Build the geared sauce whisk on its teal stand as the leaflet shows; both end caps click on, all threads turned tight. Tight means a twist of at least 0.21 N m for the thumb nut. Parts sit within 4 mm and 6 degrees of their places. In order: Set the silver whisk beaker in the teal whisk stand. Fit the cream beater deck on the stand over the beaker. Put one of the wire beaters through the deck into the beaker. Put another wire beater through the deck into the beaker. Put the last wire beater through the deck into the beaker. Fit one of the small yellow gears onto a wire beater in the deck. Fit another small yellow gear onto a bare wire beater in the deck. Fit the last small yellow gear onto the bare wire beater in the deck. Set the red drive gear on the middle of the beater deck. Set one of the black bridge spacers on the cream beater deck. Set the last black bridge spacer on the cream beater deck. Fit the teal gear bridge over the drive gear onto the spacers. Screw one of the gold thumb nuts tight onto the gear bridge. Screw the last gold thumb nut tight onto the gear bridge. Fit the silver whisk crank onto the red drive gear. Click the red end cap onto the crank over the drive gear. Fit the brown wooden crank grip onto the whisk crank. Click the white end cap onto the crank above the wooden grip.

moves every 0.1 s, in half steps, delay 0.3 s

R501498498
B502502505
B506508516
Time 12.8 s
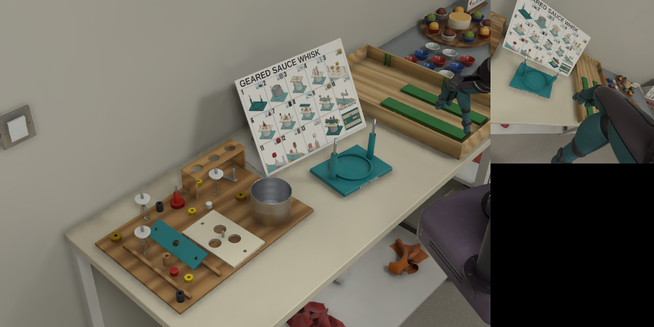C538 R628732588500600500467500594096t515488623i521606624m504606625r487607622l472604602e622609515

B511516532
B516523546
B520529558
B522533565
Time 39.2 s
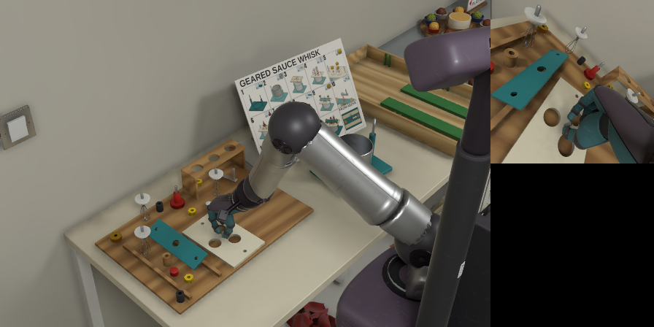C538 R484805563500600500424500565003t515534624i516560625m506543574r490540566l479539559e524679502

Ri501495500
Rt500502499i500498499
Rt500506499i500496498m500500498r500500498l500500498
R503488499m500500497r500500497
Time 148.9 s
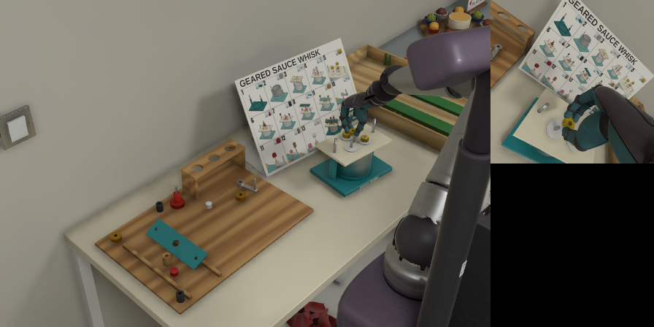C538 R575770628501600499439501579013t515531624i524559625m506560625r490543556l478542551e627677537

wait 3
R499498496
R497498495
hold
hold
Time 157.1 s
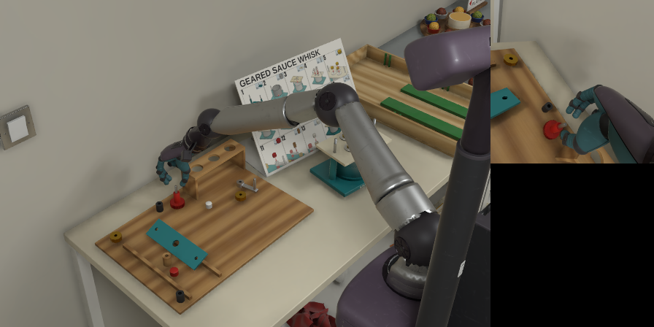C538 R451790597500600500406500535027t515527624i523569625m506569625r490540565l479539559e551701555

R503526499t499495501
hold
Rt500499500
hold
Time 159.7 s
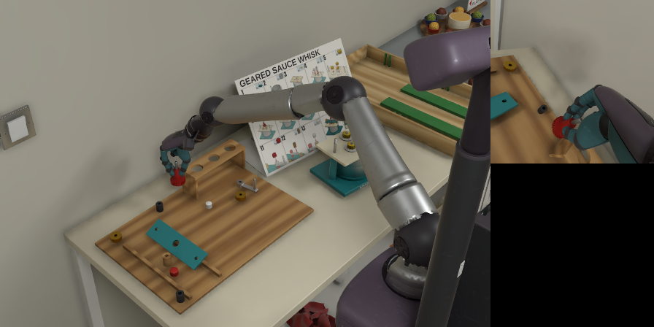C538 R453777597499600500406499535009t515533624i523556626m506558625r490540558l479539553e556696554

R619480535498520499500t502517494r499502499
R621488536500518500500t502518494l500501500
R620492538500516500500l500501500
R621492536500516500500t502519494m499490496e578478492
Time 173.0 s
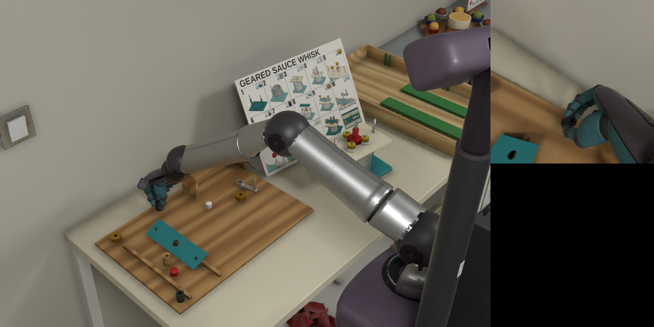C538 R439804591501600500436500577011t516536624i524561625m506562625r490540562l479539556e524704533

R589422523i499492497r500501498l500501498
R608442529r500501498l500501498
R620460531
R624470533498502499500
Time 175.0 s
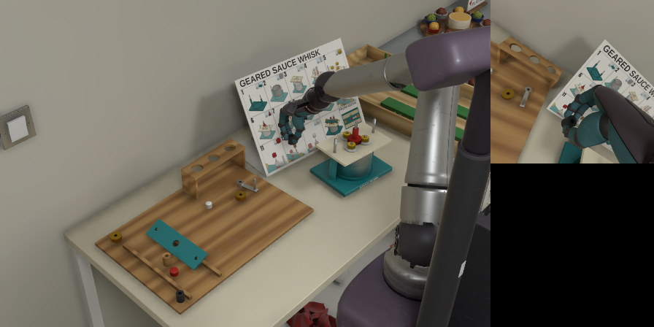C538 R534766616500600499438501579010t516535624i524560625m506561625r490542556l478542551e599667537

R580490520
R549510512
R524520504
R508516501
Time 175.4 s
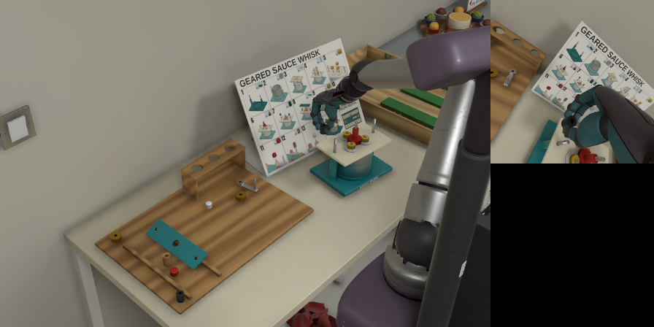C538 R556762621500600499439501579010t515535624i524560625m506561625r490543556l478542551e614669534

hold
hold
hold
hold
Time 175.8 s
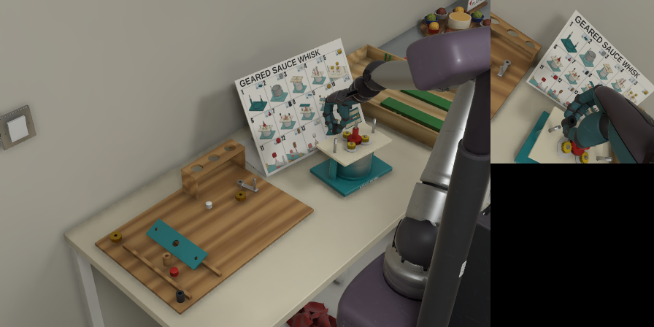C538 R563764623500600499439501579010t515535624i524560625m506561625r489543556l478542551e619671535

Rt500516494i498492497
R499498496
hold
R499498496
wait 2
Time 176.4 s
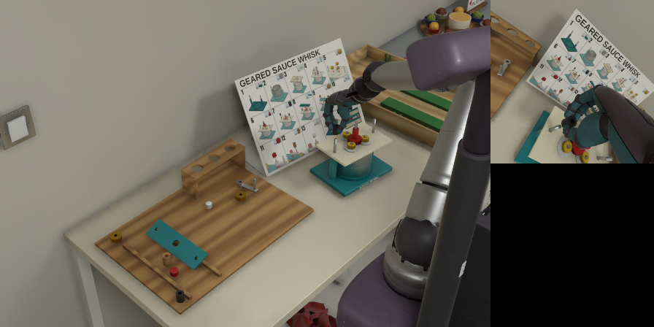C538 R563764623500600499439501579010t515535624i524560625m506561625r489543556l478542551e619671535

R500506494502500501500
R501512490
R502518488503500503500
R503520491
R502524494
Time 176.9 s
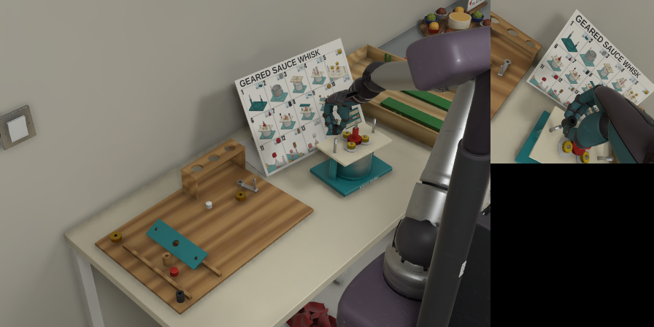C538 R562764623500600499439501579010t515535624i524560625m506561625r489543556l478542551e618671535

R501528496
R499538497
R501546498
R501546498
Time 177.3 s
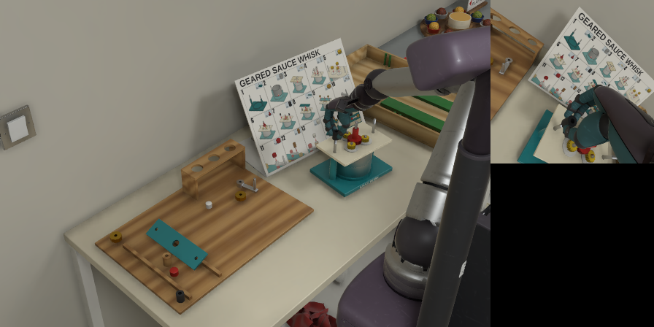C538 R563768622499600501439499579010t515535624i524560625m506561625r489543556l478542551e620672535

R501540498
R499524497
hold
hold
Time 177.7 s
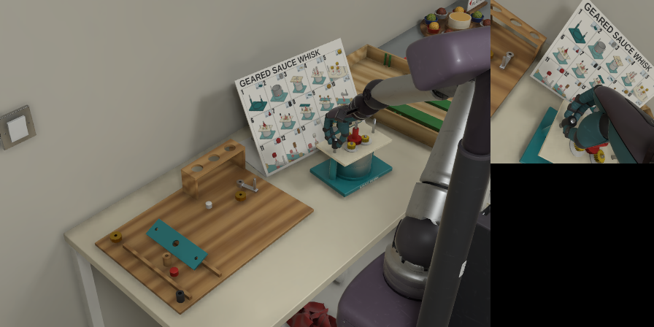C538 R563776622499600501439499579010t515535624i524560625m506561625r489543556l478542551e619675539

hold
R501496496t501512496i499494498m500494497
Rt500504499i500498499m500498499
R501494498t500499500i500501500m500501500
R501492498t500497500i500503500m500503500
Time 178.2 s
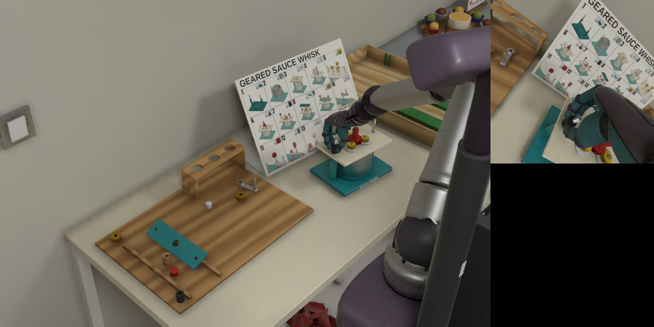C538 R563780622499600501439499579010t515535624i524560625m506561625r489543556l478542551e619676540

R501478498t500495500i500505500m500505500
R501460498t500490500i500509500m500509500r500499502l501498504e508488484
R499434496t500492500i500506500m501505500r500498506l500499503e507478473
R496412492r500499504l501498506e502468461
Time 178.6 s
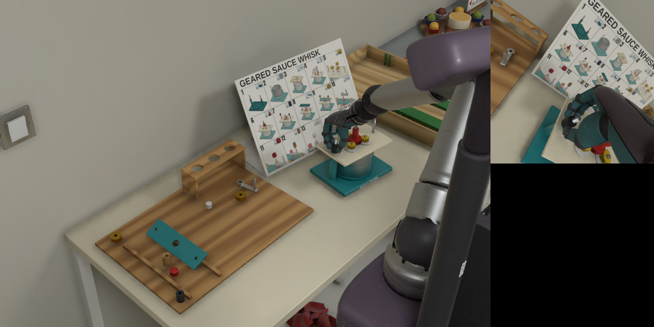C538 R563779622499600501439499579014t515533624i524562625m505563625r489543556l478542551e619676540

R485396480l500500503e492456449
R470396465r500500502l500500503e481448441
R449422439500498500500l500500502e471448442
R430456420500496500500r500500502
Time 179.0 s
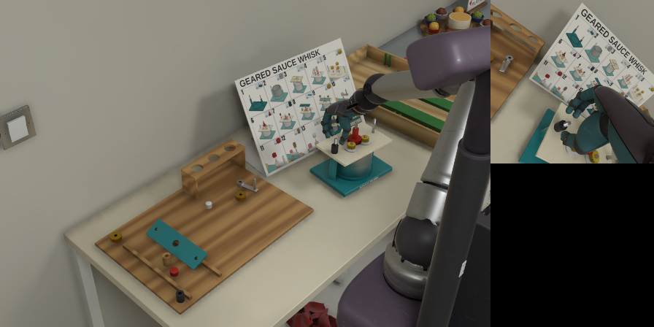C538 R562769621499600501439499579030t514524624i524569625m506570625r490541561l478540555e620672535

R421494409498490499500r500500502l501500501
R418518405498486499500r500500502l501500501
R419532406498486499500r500500502
R419536406500488500500
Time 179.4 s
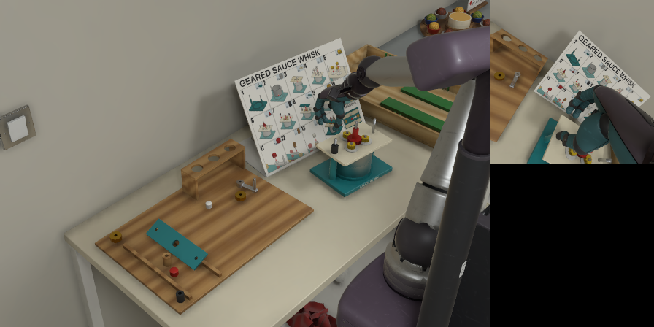C538 R552754610499600501438499578030t514524624i524569625m506570625r490541563l478540558e613661523

R419536406500490500500r500499501
R418534405500492500500
R419534408500492500500r500499501
R419534408500492500500
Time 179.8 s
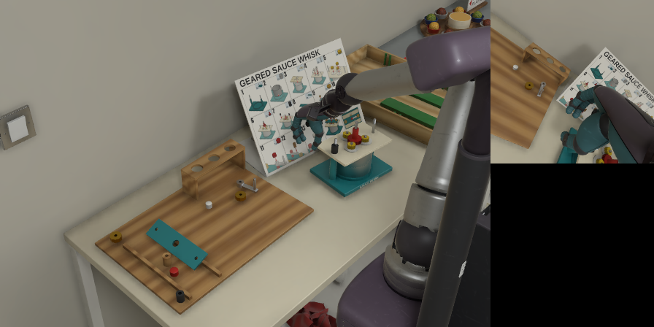C538 R536759593500600500431499573030t514524624i524569625m506570625r490541565l479540559e603657520

R424534412500492500500
R427532415500492500500
R430530418500492500500
R433530421500492500500
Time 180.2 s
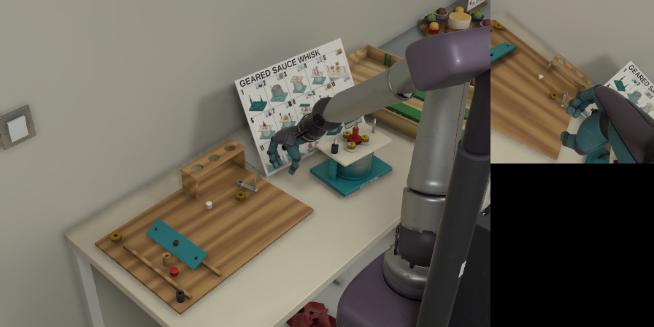C538 R523765579500600500428500570030t514524624i524569625m506570625r490540566l479540559e592654517

R435528424500492500500
R435528424500492500500
R435528424500492500500
R431530421500492500500
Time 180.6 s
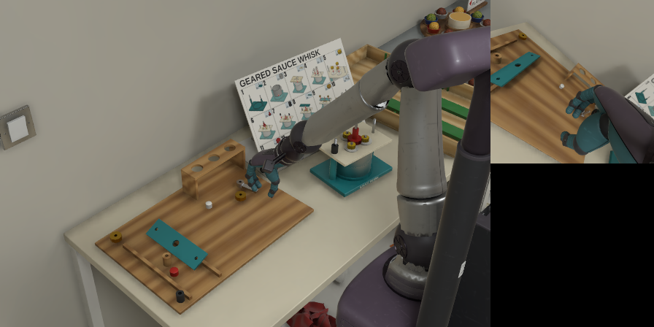C538 R508772563500600500425500566030t514524624i524569625m506570625r490540566l479540559e573653510

R425532414500490500500
R421534409500490500500
R419536406500490500500
R419536406500492500500
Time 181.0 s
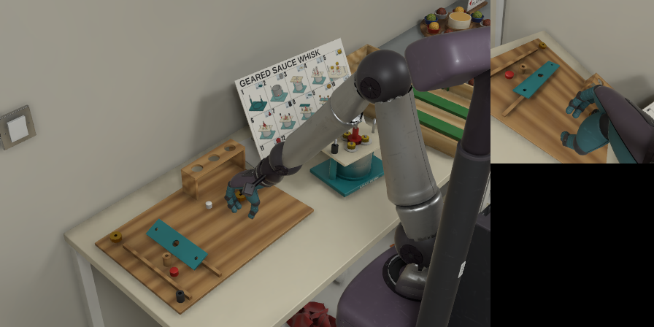C538 R496777551500600500422500563030t514524624i524569625m506570625r490540566l479540559e561654503

R419536406500490500500
R421534407501490503500
R423534409501490503500
R429534415499492502500
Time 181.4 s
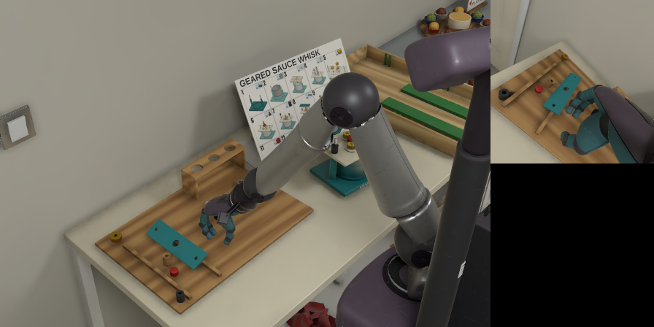C538 R481784534501600500418501558030t514524624i524569625m506570625r490540566l479540559e545659491

R436532426500492500500
R456532448
R477534469
R492526487
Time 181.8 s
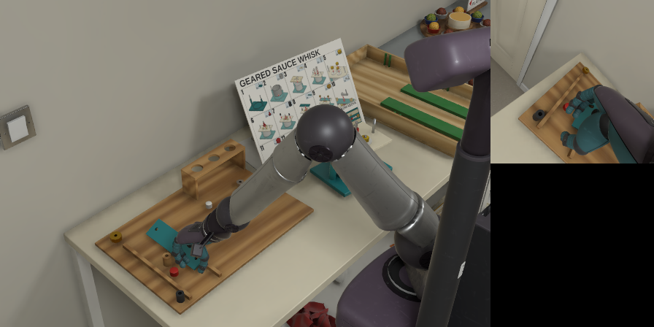C538 R466791518500600500415500553030t514524624i524569625m506570625r490540566l479540559e534667478

R499514496
R502504501
hold
hold
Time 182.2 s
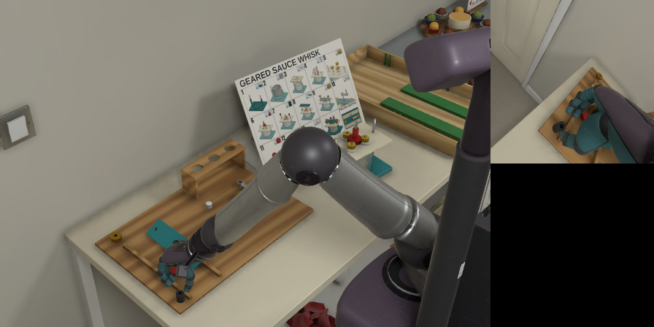C538 R459797510501600500414500551030t514524624i524569625m506570625r490540566l479540559e528673472

hold
R503498499
R503502499
R504516499
R506530500
R506540500
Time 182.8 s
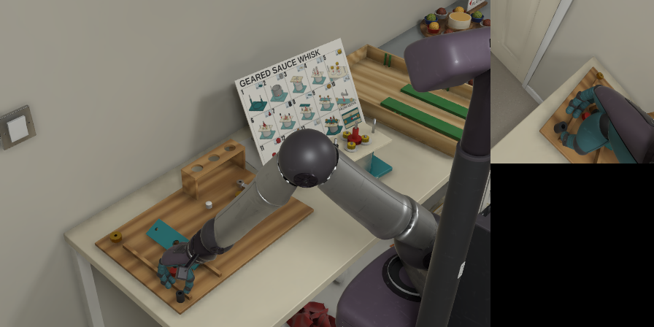C538 R459798510500600500414500551030t514524624i524569625m506570625r490540566l479540559e528674472

R504536499499500502500
R503522499
hold
hold
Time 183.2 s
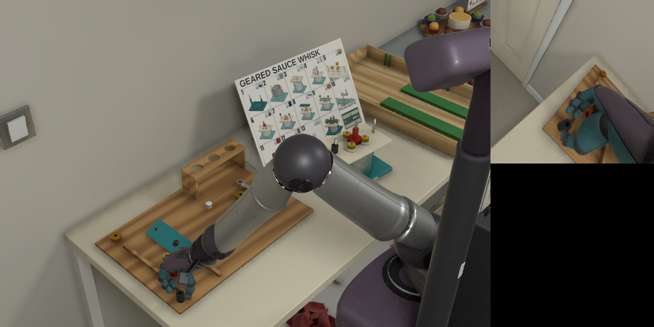C538 R460803510500600500414500551030t514524624i524569625m506570625r490540566l479540559e524678471

hold
hold
hold
R503498503
R505498504
